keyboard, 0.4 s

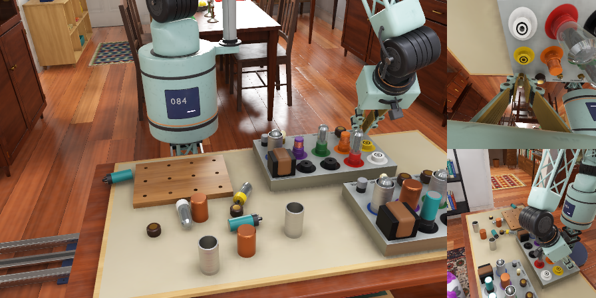R 380 524 977, 1 81 58, -100 0 2, 15. Base. Camera 617, -2 52 86, 100 3 0

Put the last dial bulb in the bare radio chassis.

> f1 z10
